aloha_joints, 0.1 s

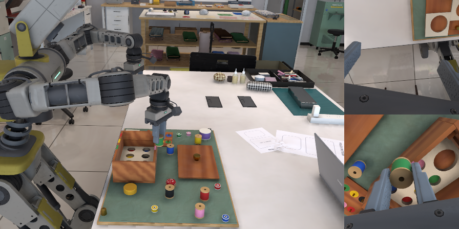R joints 102 17 -109 89 -78 75 -74, 455 -39 139, 0 0 -100, -60 -80 0, 29. L joints 119 75 -113 119 99 -92 19, 359 325 203, 0 0 -100, -40 -92 0, 110. Torso joints 357. Base. Camera 404 -1068 693, 8 91 -41, 100 -8 3
[2.082, 1.317, -1.964, 2.081, 1.734, -1.601, 0.329, 1.00, 1.787, 0.301, -1.902, 1.561, -1.356, 1.311, -1.299, 0.26, 0.357, 0.000, 0.000, 0.000]

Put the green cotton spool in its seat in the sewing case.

[2.082, 1.317, -1.964, 2.081, 1.734, -1.601, 0.329, 1.00, 1.807, 0.317, -1.913, 1.643, -1.361, 1.294, -1.073, 0.21, 0.357, 0.000, 0.000, 0.000]
